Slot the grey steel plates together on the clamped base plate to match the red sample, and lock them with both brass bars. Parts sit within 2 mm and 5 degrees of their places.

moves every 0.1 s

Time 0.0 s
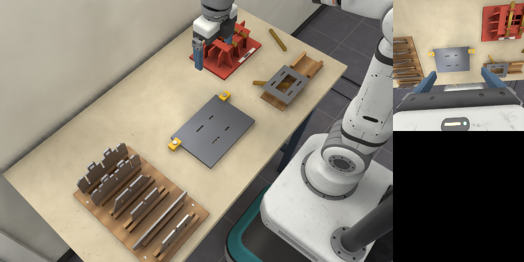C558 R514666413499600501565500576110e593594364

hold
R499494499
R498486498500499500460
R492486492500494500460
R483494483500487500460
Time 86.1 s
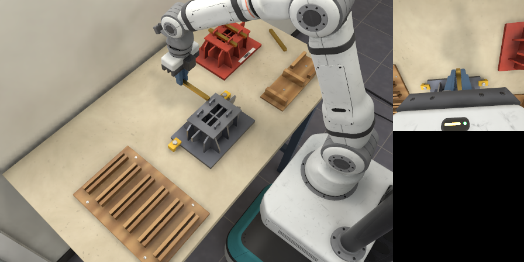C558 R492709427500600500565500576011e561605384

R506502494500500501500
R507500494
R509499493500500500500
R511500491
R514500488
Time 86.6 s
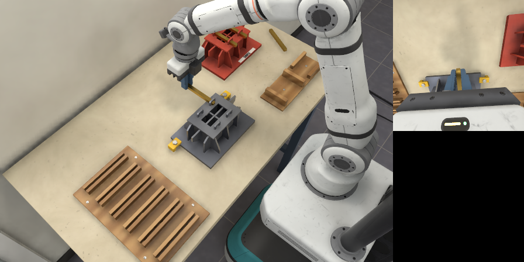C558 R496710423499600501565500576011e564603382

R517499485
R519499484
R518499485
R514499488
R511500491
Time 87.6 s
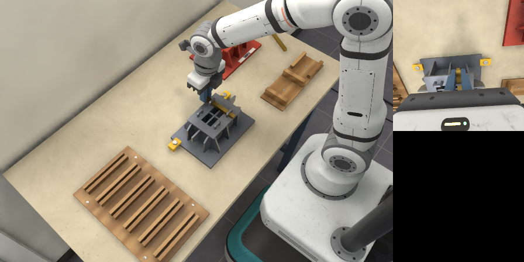C558 R510710411499600501565500576011e576598373

R505500496
hold
hold
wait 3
R500500500500500500515
hold
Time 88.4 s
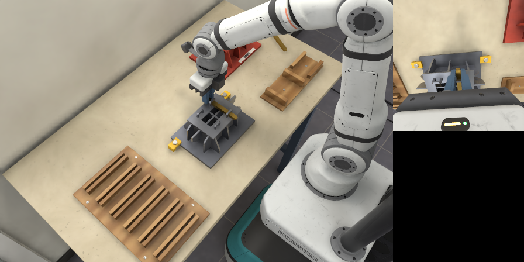C558 R511710410499600500565500576015e577597373

hold
hold
hold
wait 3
R500492500
R501482501
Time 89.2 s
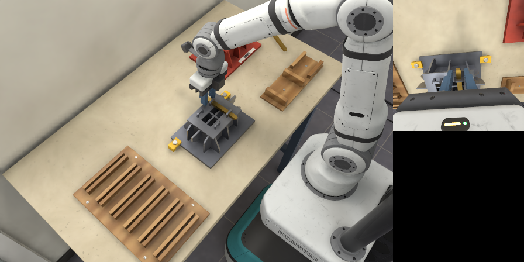C558 R511709410499600500565500576026e578597372

R504469506500501500500
R509462514500502500500
R516465525500504500500
R522474535500505500500
R526485542500506500500
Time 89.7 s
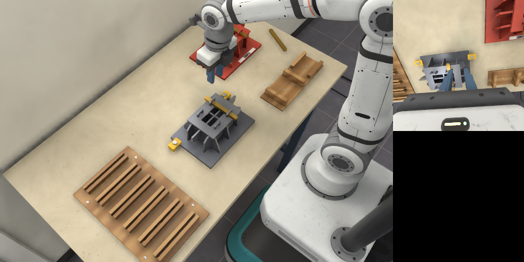C558 R518693420499600500569501572026e586595370

R528494545500506500500
R530499546500506499500
R530500546501506499500
R529500546501507499500
R529501546501507500500
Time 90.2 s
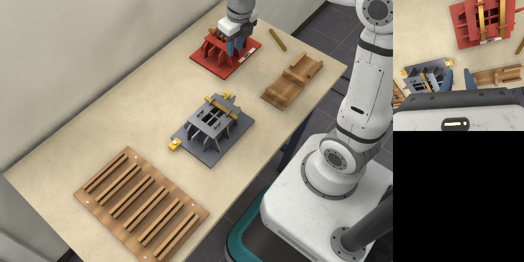C558 R533691443499600500577500564026e587596376

R529504547500506500500
R529506546500506499500
R529508545501506499500
R529510545501507500500
R529514545501507500500
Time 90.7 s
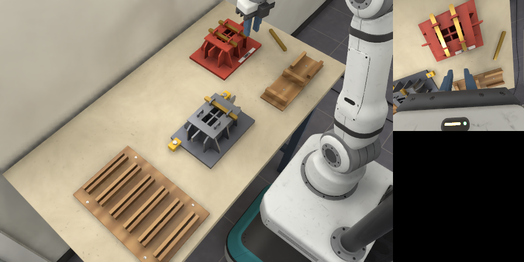C558 R548694467499600500584501555026e586599390

R528517545500506499500
R527521543500505499500
R526523542501506500500
R526526540501506500500
R525528539501505499500
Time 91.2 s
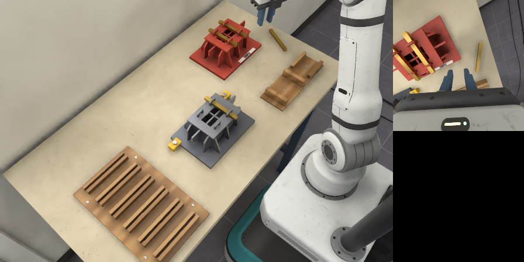C558 R563705489499600500589501545026e586607408

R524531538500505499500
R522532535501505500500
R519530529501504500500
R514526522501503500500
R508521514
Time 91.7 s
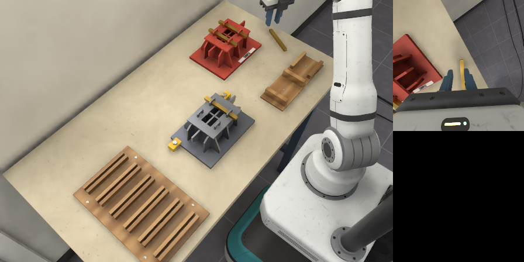C558 R573720506500600500592500539026e588618425

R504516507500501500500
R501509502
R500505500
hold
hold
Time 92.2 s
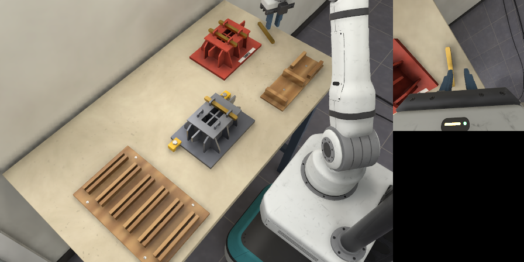C558 R574725507500600500593500538026e588621428

R500500500
hold
hold
R494500506
R487500512
R480500519
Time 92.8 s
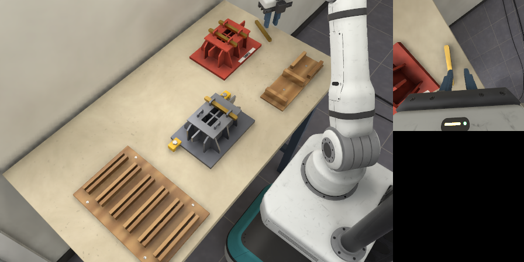C558 R572725510500600500593500538026e587623429

R478500522
R481500520
R486500515
R492499508
R495500504
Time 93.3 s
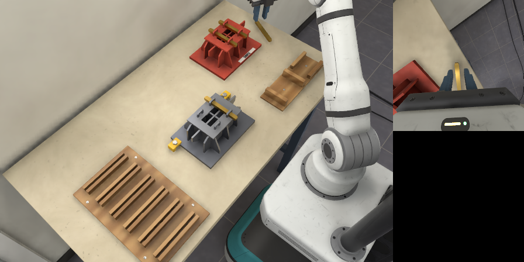C558 R563725518500600500593500538026e582630435

hold
hold
hold
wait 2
R499506501
R498512502
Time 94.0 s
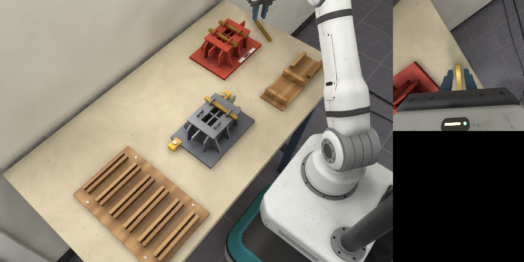C558 R563726519500600500593500538026e582631436

R498515502
R499512501
R500507500
hold
hold
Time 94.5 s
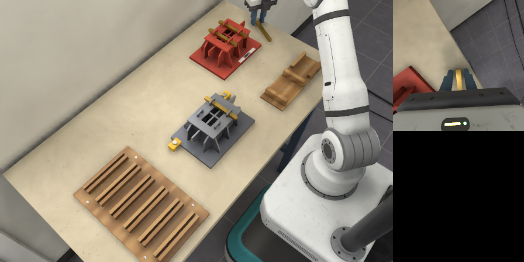C558 R562731520500600500593500538026e581633437

R500499500500500500474
hold
hold
hold
hold
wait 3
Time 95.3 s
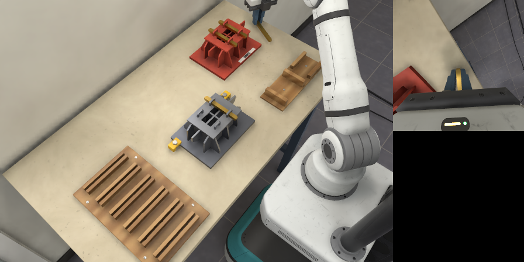C558 R562731520500600500593500538011e581633437

R500491500
R500480499
R497465496
R493454491500499500500
R487451483500498500500
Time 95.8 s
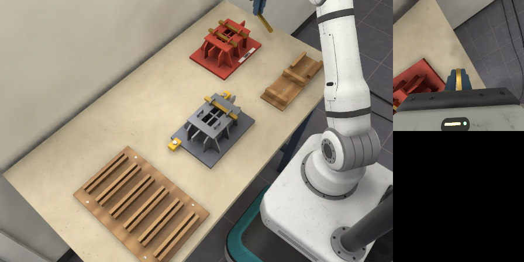C558 R560716517500600501592500539011e582628433

R482454475500497500500
R475464467499495500500
R470474461499494500500
R467485457499494500500
R466492455500495500500
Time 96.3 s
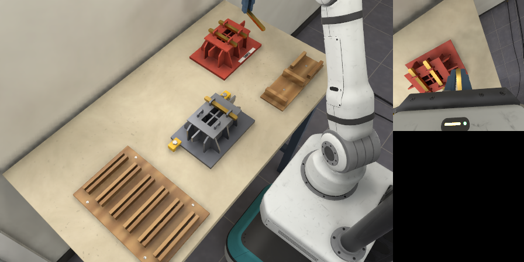C558 R546701498500600501588500547011e578615417

R466497454500494500500
R466499454499494500500
R465499454499494500500
R465500454499494500500
R465499454500494500500
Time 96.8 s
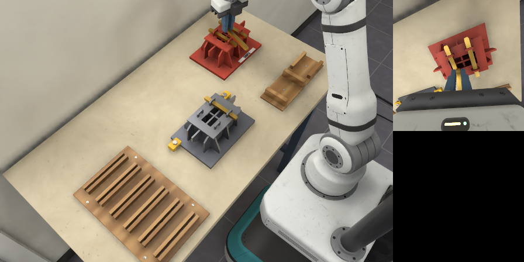C558 R527701474500600501583500556011e574607403

R466499455500494500500
R466499455499494500500
R465500455499494500500
R465500454500494500500
R465499454500494501500
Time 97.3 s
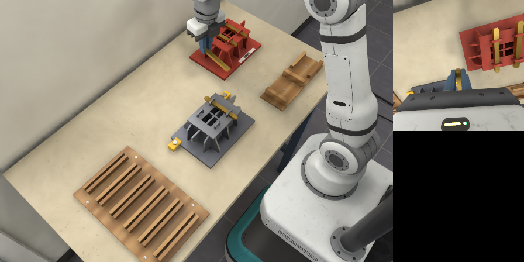C558 R509701450500600501576499565011e569604391

R466499454499494501500
R466499455499494500500
R465500455499494500500
R465500455500494500500
R469501459500494500500
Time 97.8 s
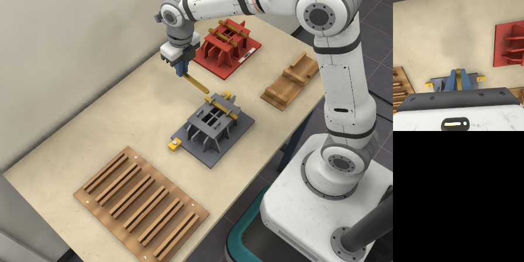C558 R490701427500600501569499572011e563604383

R473503464499495500500
R481509475499497500500
R488515485500498500500
R494515492
R498511496
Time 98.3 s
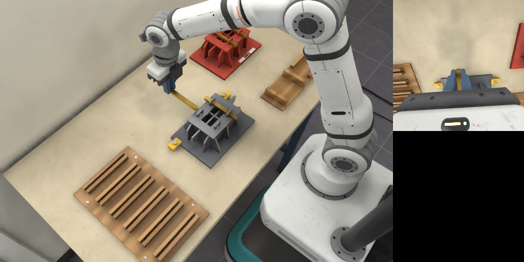C558 R483707417500600501565499576011e557606380

R500506499
R500503500
hold
R501500500
hold
